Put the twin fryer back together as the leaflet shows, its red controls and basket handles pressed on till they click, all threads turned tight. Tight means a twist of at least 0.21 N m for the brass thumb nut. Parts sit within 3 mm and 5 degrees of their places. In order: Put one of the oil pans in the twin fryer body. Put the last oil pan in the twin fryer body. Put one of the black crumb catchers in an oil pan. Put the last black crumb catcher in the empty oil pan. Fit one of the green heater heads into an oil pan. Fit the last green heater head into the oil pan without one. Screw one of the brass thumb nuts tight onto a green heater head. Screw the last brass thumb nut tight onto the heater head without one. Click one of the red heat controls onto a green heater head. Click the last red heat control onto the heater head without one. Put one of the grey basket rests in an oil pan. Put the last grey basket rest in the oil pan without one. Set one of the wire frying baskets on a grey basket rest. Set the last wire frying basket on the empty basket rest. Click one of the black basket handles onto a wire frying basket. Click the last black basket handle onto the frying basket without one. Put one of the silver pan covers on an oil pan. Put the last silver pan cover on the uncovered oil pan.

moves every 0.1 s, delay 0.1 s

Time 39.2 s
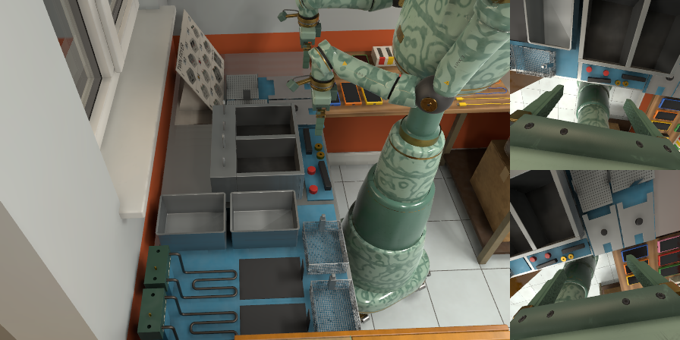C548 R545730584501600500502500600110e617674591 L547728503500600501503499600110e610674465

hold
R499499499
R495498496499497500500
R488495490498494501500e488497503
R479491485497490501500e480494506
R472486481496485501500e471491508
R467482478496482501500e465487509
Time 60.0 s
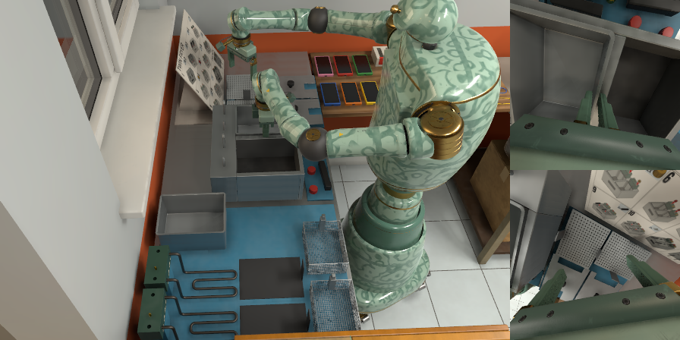C548 R490761605501600500431501573110e559715621 L511770532500600502503502400013e543716465

L501495500
L501487500
L500479499501499500500
L499475496501498500500
L496481488500494500509
L490491477499487500500
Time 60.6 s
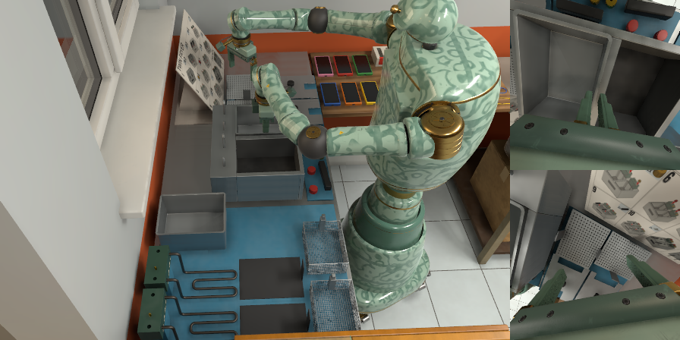C548 R490761605501600500431501573110e559716621 L511763531500600503505503400013e542713464

L485500465499479499500
L480503455500473500500
L477505448500470500500
L476505446500468499500
L477505446499468499500
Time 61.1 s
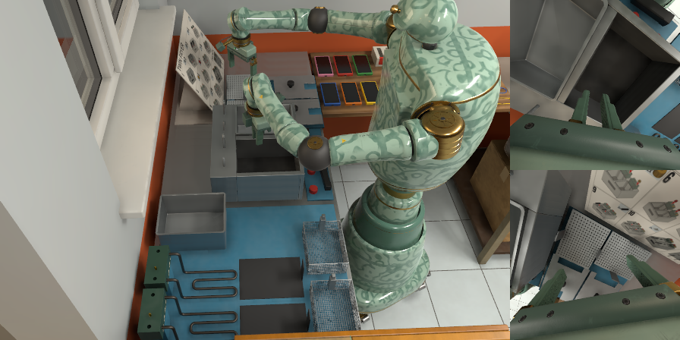C548 R490761605501600500431501573110e559716621 L502762512499600503542503409022e541710449

L477505447499468500500
L477505446499468500500
L476505446499468499500
L477507446500468499500
L477509447500468500500
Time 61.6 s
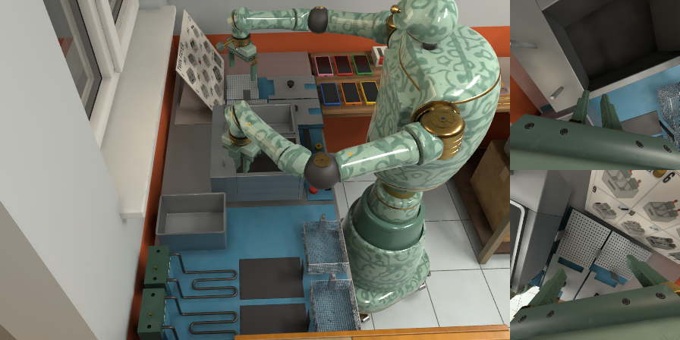C548 R490761605501600500431501573110e559716621 L490765484499600501585501447022e544709434

L479511450499470500500
L480511454499473500500
L484510463500478500500
L489507474500484500500
L494504486499491500500
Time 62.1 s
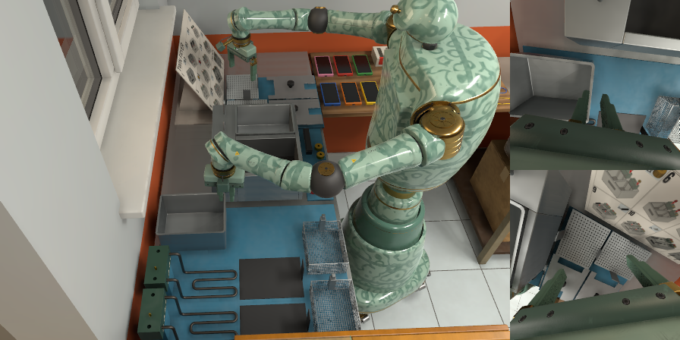C548 R490761605501600500431501573110e559716621 L479770460500600501600500496022e546711429

L498501495
hold
hold
hold
L500506500
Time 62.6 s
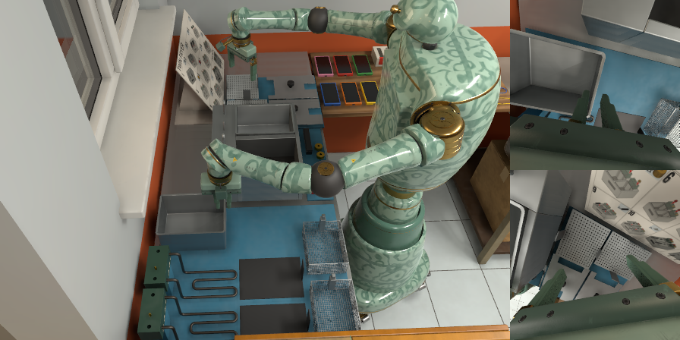C548 R490761605501600500431501573110e559715621 L478771456500600501600500504022e545711430

L500513500
L501520500
L500521500
L501518500
L500512500
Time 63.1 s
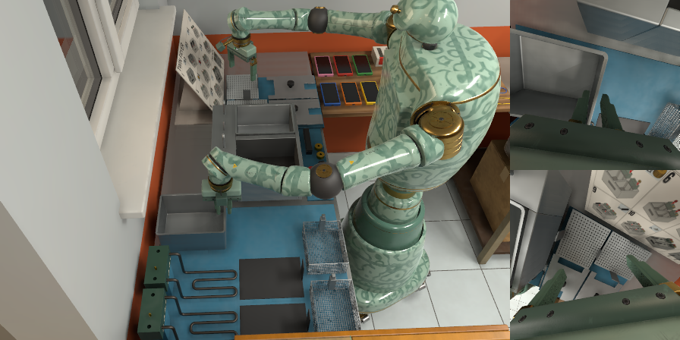C548 R490761605501600500431501573110e559716621 L477780456500600501600500503022e546715432

L501506500
hold
hold
L500499500500500500478
hold
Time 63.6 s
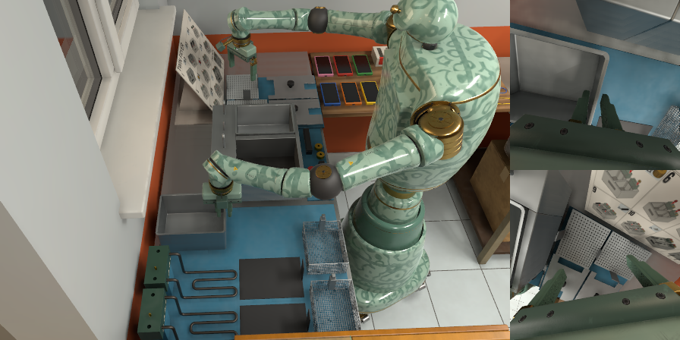C548 R490761605501600500431501573110e559715621 L478782456500600501600500503020e546717433

hold
hold
L500498500
L500491500
L500484500
L500480500
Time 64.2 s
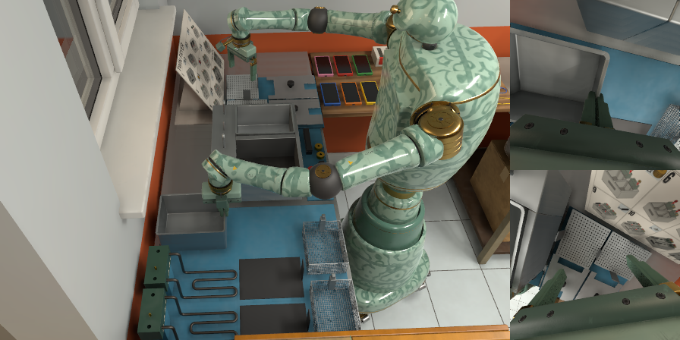C548 R489761605501600500431501573110e559716621 L478781456501600501600499503003e546716433

L500480500
L500486500
L500494500500500502500
L500498500
L500498500
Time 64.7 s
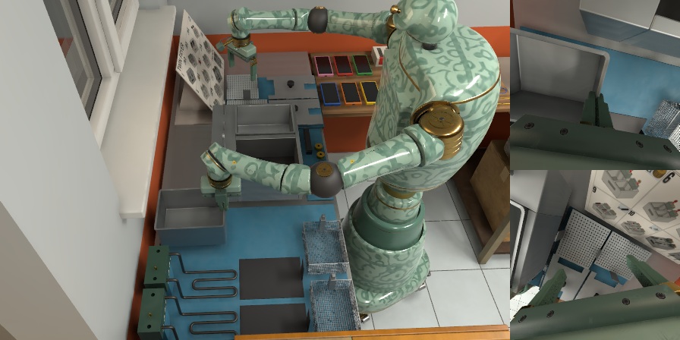C548 R489761605501600500431501573110e559715621 L478775456501600501600499504003e545713431

R501499500 L500496500500500502500
L501490501
L503481502
L505468504500500502500
L506457505
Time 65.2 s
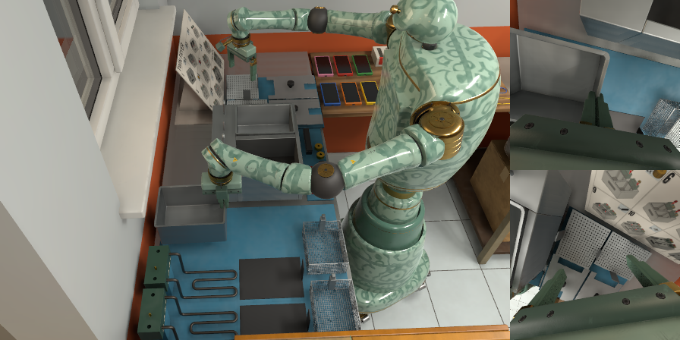C548 R489761605501600500431501573110e559715621 L478770457500600500600500504003e546712430

L508449507
L510446509
L517448514e502470490
L524455521e503472490
L532464528e505477490
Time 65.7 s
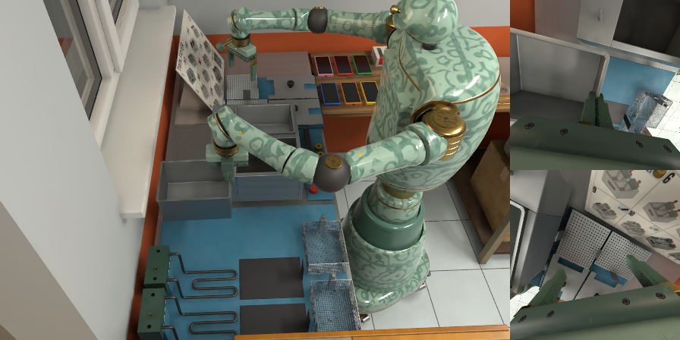C548 R489761605501600500431501573110e559715621 L485745462500600500600500504003e546699425

L538472533e504481493
L541478535e503483496
L542483537e502484499
L542485538501501502500e501484502
L542486538
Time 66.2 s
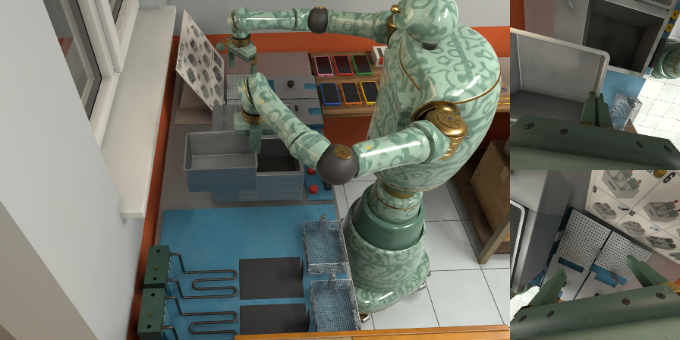C548 R490761605501600500431501573110e559715621 L504734479499600500600501504003e548689422

L542487537
L541489535
L535492531
L527495524
L520497518
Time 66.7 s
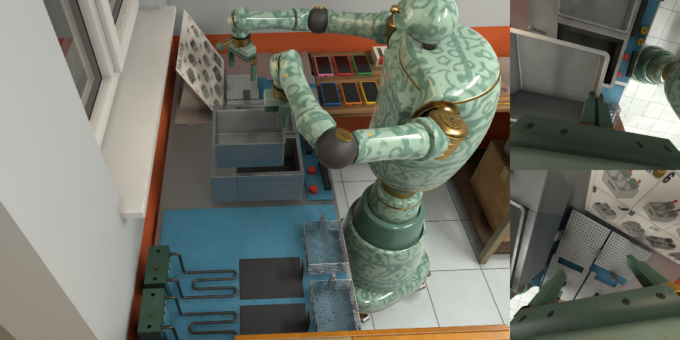C548 R490761605501600500431501573110e559715621 L523729496499600500600501503003e548681427

L516500514
L518508516
L520517518
L519527517
L515532513
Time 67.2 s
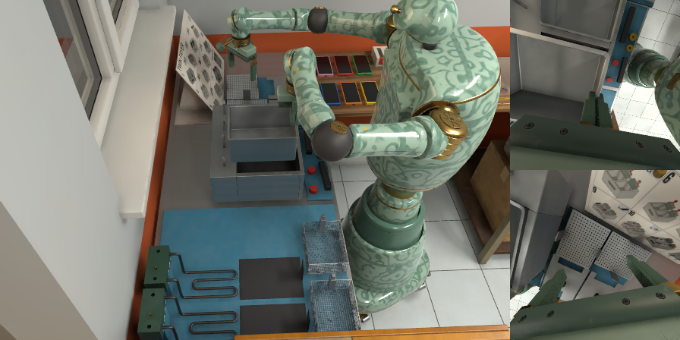C548 R490761605501600500431501573110e559715621 L533735505499600500600501503003e546681432

L510528508
L506519504
L503508502
hold
hold
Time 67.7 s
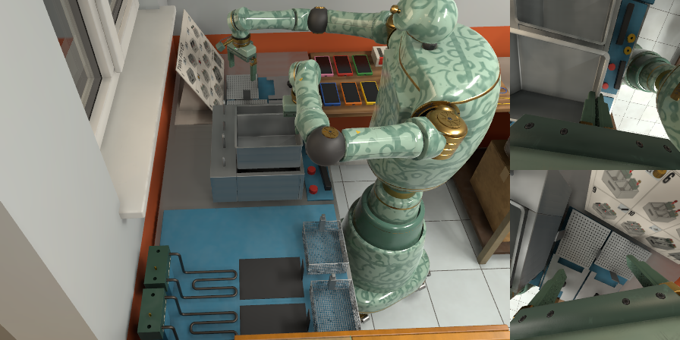C548 R490761605501600500431501573110e559715621 L536746508499600500600501503003e544688435

hold
L499503500
L498508500500499502500
L499511500
L500512500
L501518499
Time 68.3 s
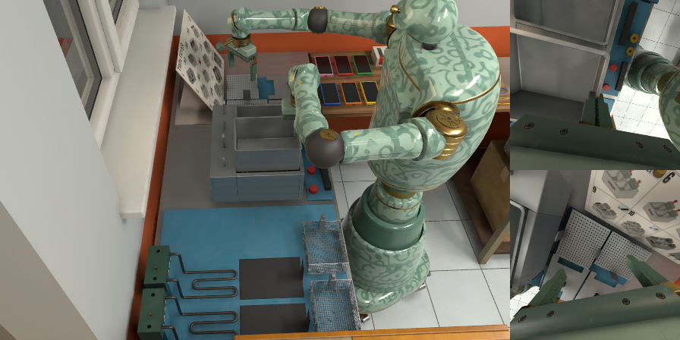C548 R489761605501600500431501573110e559715621 L536750508499600500600501504003e543690436

L500524499
L500529500
L500530500e499526503
L501525500e500523501
L501519499e501516501
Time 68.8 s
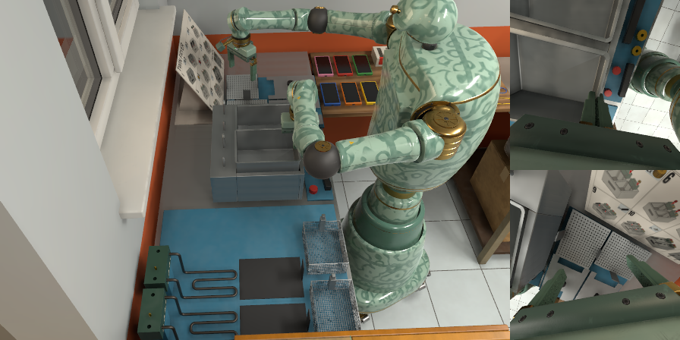C548 R490761605501600500431501573110e559716621 L536764508499600500600501504003e543700436

L500512499e501508501
L501509500
L500504500500500502500
L500501500
hold
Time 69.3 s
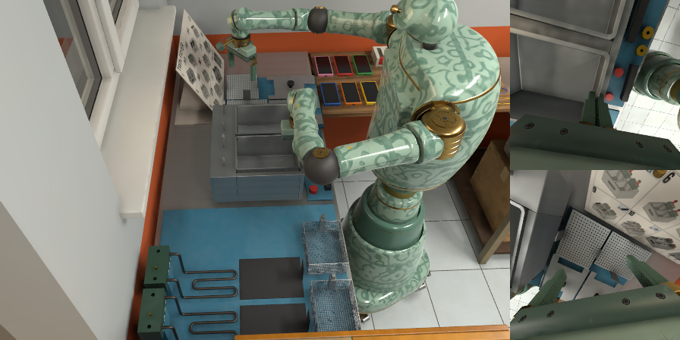C548 R489761605501600500431501573110e559715621 L536770508498600500600502504003e543706436

hold
L501499500500500500510
hold
hold
hold
L500499500
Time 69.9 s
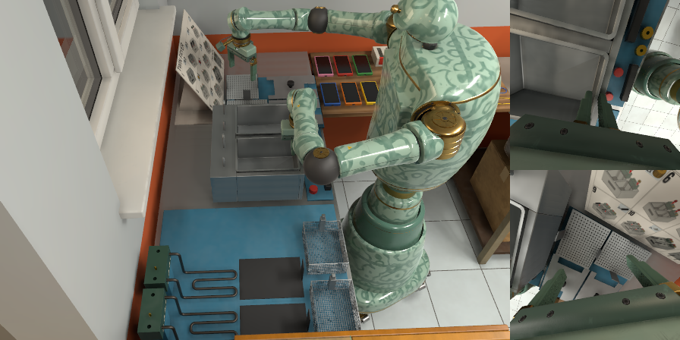C548 R490761605501600500431501573110e559715621 L536770508499600500600501504013e543706436

L500492500
L500484499
L500477498
L500477495500498500537
L500485486500495500500
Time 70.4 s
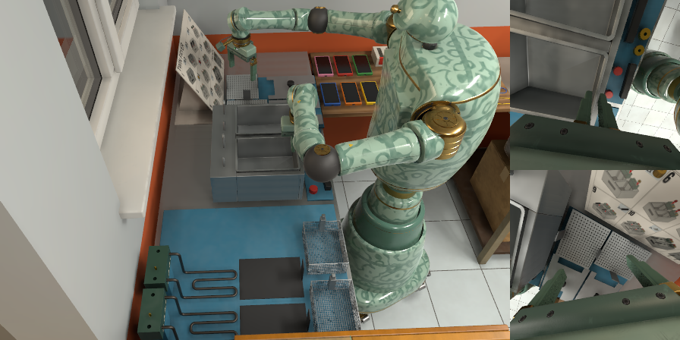C548 R490761605501600500431501573110e559715621 L535764508498600500600502504013e543702435

L500495475500491500500
L500503462500487500500
L500506453500484500500
L500507448500483500500
L500507446499482499500
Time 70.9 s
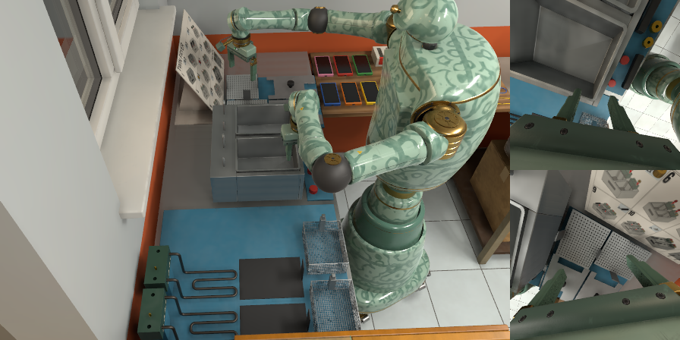C548 R490761605501600500431501573110e559715621 L535762493498600500598502522050e548699421

L500508445499481499500
L500508445500481500500
L500508444500481500500
L500507445500481500500
L500507445500481500500
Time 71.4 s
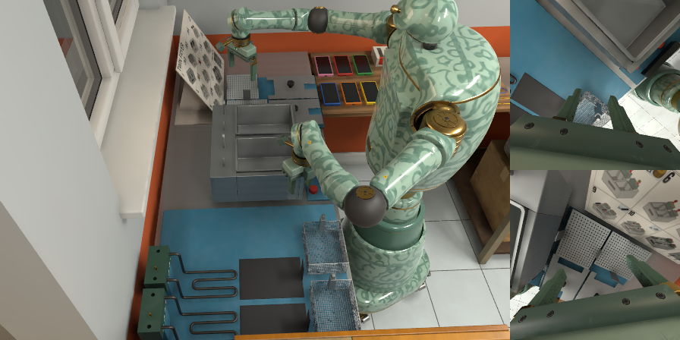C548 R490761605501600500431501573110e559715621 L535766465498600500585501553050e565700399

L500507446499482500500
L500508445499482499500
L500508445500481499500
L500508445500481500500
L499507445500481500500
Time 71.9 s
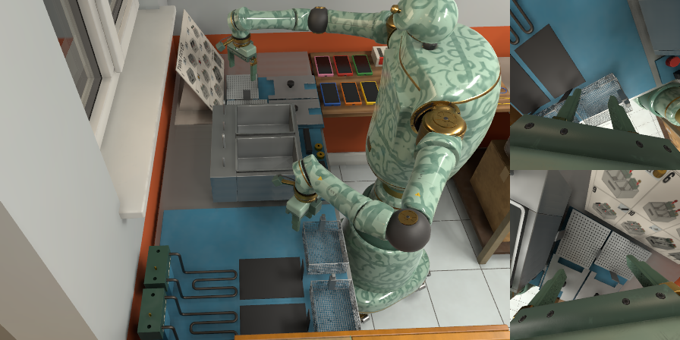C548 R490761605501600500431501573110e559715621 L535770436499600500562500578050e585702385

L500507446499481500500
L500507446499482500500
L500508445500482500500
L500508445500481500500
L500507445500481500500
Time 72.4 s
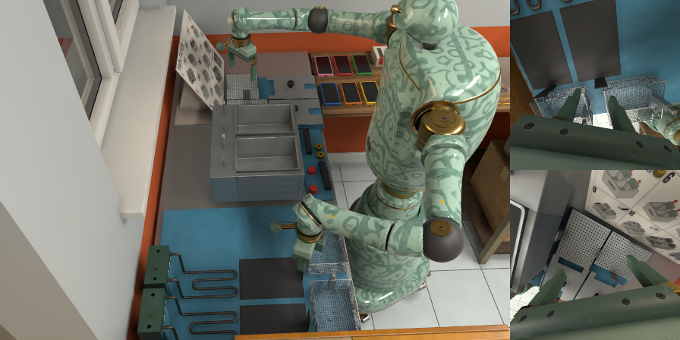C548 R490761605501600500431501573110e559715621 L535774411499600500537500593050e600702380

L500507447500482500500
L500507452500483500500
L500506458499485500500
L500504469499489501500
L500502480499493501500
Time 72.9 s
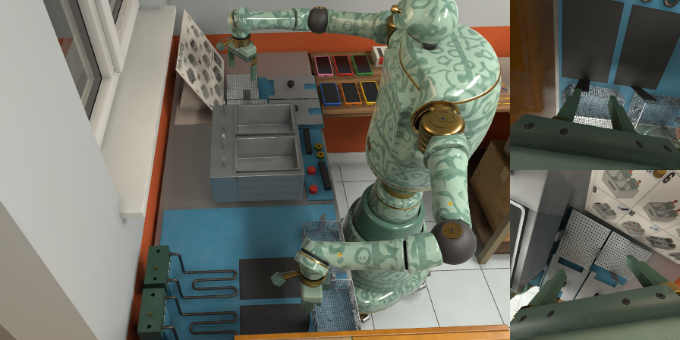C548 R490761605501600500431501573110e559715621 L535778384500600501505499600050e605702379

L500501490
hold
L500500501500500500500
hold
hold
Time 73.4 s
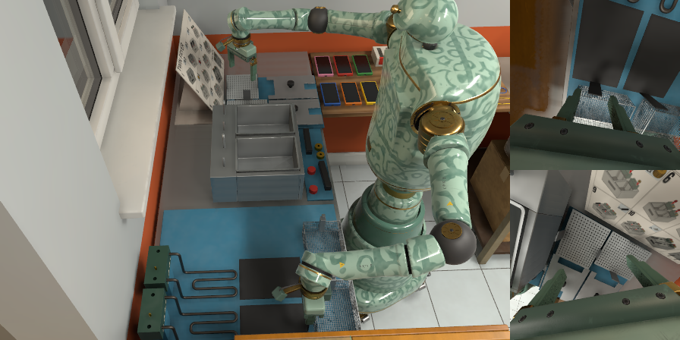C548 R490761605501600500431501573110e559715621 L535779376499600500496500600050e605702379

L500505501
L500511501500501499500
L500519501
L500523501
L500524501
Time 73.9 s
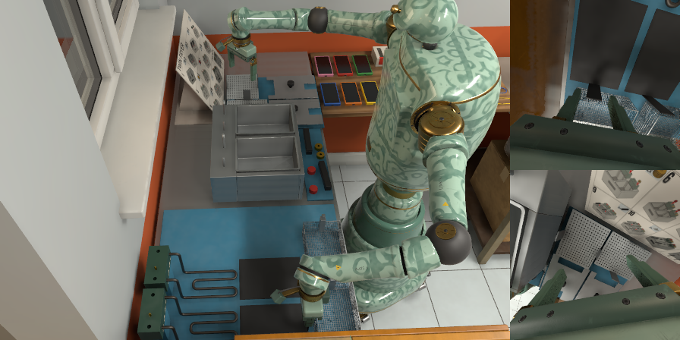C548 R490761605501600500431501573110e559715621 L535785377500600501497499600050e603703379

L501521500
L501516500
L501511500
L500505500
hold
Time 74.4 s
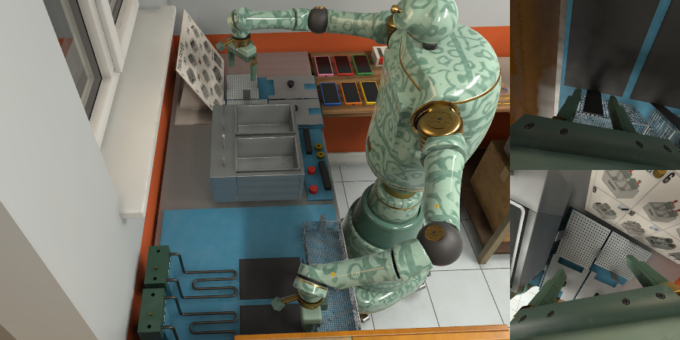C548 R490761605501600500431501573110e559715621 L535794377500600501496499600050e599705380

hold
L500500500500500500460
L500500500500500500460
L501500500500500500462
hold
L501498500
L500491500
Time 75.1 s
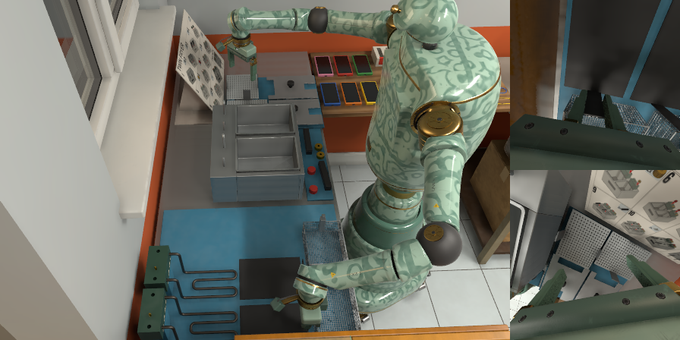C548 R490761605501600500431501573110e559715621 L535794377500600501496499600030e599706380

L500484500
L500481500
L500482500
L500488501
hold
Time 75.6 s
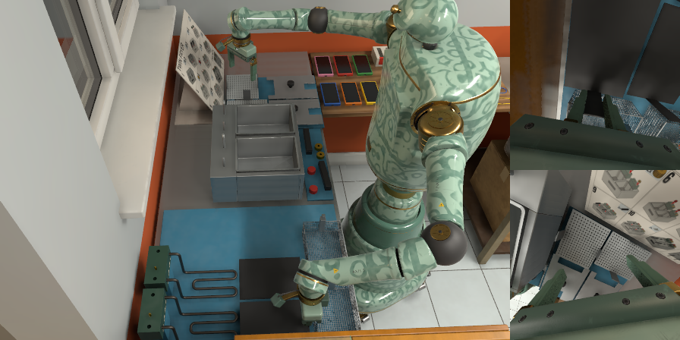C548 R490761605501600500431501573110e559715621 L535788377500600501496500600030e601704379

hold
hold
L500493504500500501500
L500485510
L500474518
L500468525
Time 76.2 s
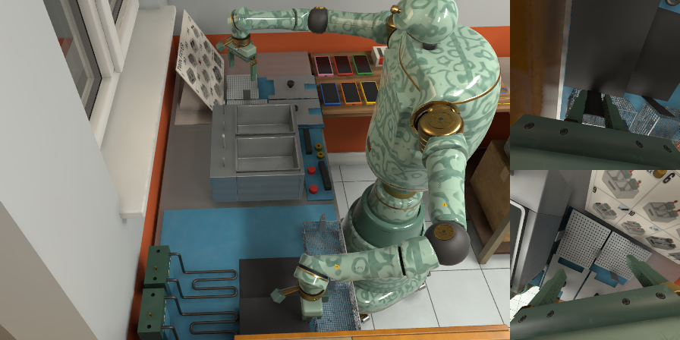C548 R490761605501600500431501573110e559715621 L535784379500600500496500600030e603703379

L500466534
L500468542
L499475549
L499482554
L499487556e482497503
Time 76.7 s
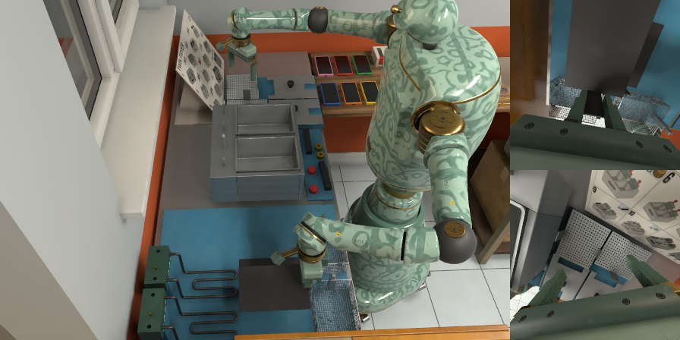C548 R490761605501600500431501573110e559715621 L535769397500600500496500600030e604701379

L499488556e477496506
L499488555e475496507
L500488555e471497510
L499488554e469497512
L499488555e466494515
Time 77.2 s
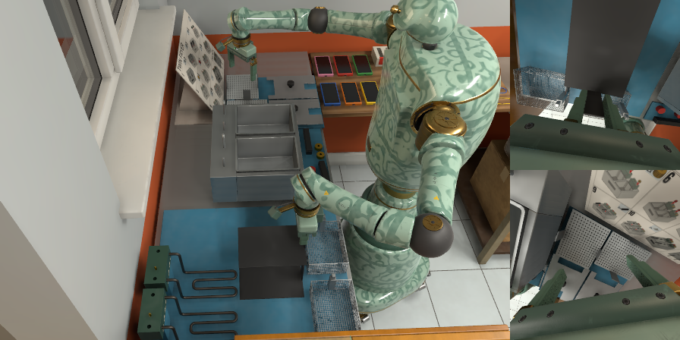C548 R490761605501600500431501573110e559716621 L534763423500600500496500600030e592700382

L500488555
L500488555
L499488555501500501500
L499488555
L499490555
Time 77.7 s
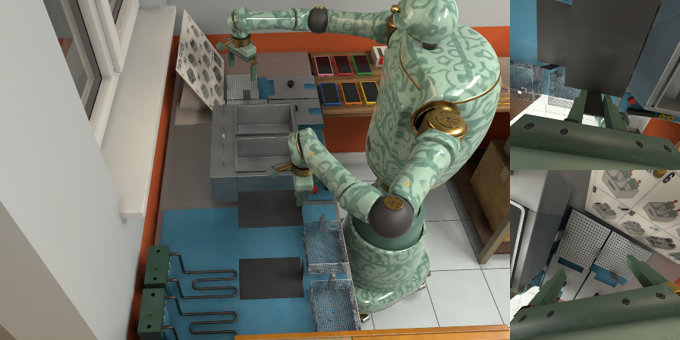C548 R490761605501600500431501573110e559715621 L533757454500600500496500600030e572696393

L500492555
L500496555
L500498556
L499499555
L499499554
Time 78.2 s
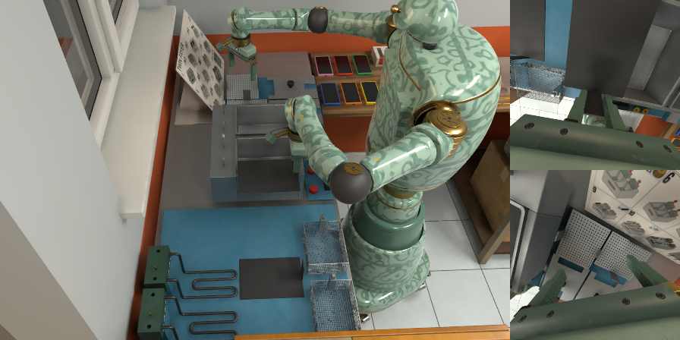C548 R490761605501600500431501573110e559715621 L533754479500600500496500600030e553692413

L500500550
L500501543
L500502530
L500503518
L500502508
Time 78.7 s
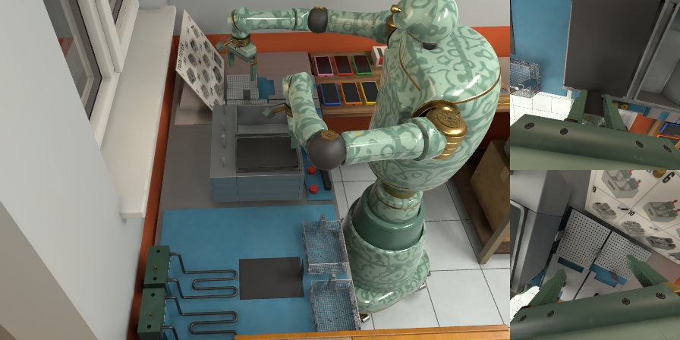C548 R490761605501600500431501573110e559715621 L532755506500600500496500600030e544690435

hold
hold
hold
L500504499
L500510498500501500500
L500513498
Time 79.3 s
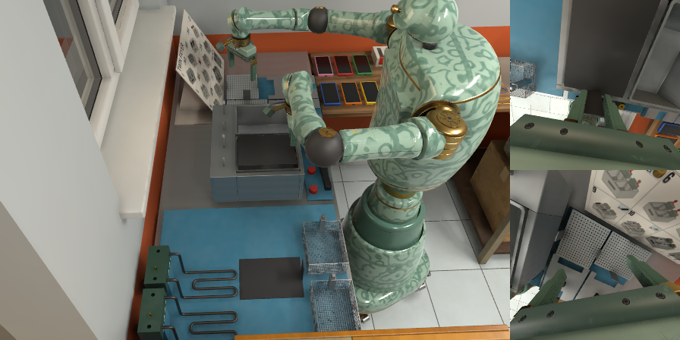C548 R490761605501600500431501573110e559715621 L532756508500600500496500600030e543691437

L501515499
L501522500
L501529500
L501534500e499527503
L501535500
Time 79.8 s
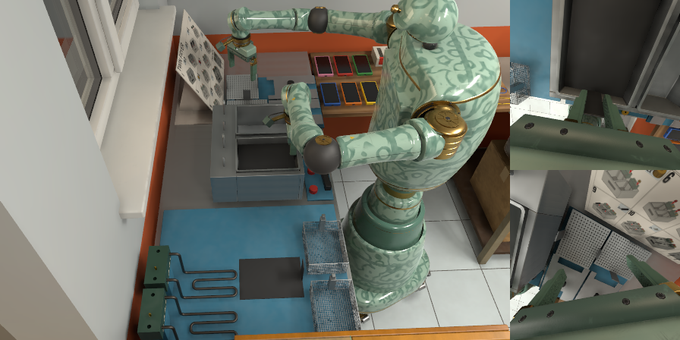C548 R490761605501600500431501573110e559715621 L532765508500600500497500600030e542698437

L500530500
L500522500
L501517500
L501512500
L501506500
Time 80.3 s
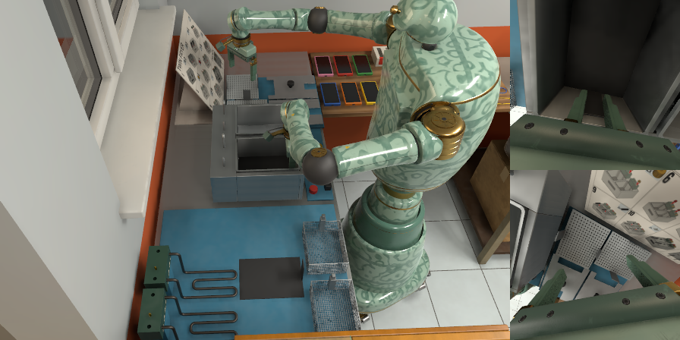C548 R490761605501600500431501573110e559716621 L532781508500600500497500600030e543709438

hold
hold
L500501499500500500510
hold
hold
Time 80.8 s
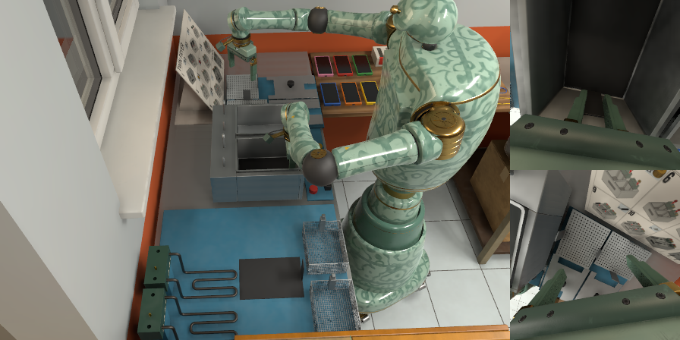C548 R490761605501600500431501573110e559716621 L532783508500600500497500600038e543710438

L501499500
L501497500
L500490500
L500481500
L500469500
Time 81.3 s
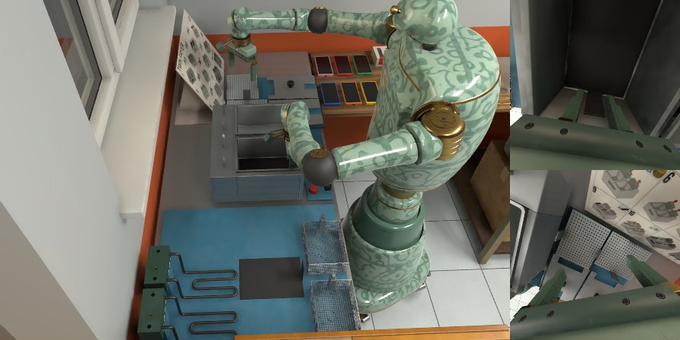C548 R490761605501600500431501573110e559716621 L532782508500600500497500600040e543709438

L500461500
L500463497
L500472492500500500510
L501485480
L501493467
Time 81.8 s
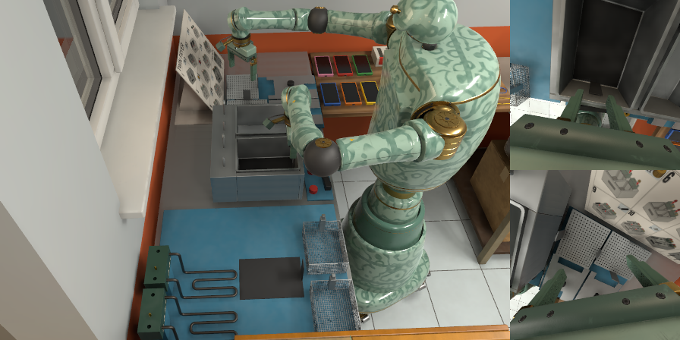C548 R490761605501600500431501573110e559716621 L532765506500600500497500600050e543698435

L501498454
L501499446e522504451
L501501442
L501503441
L501507441
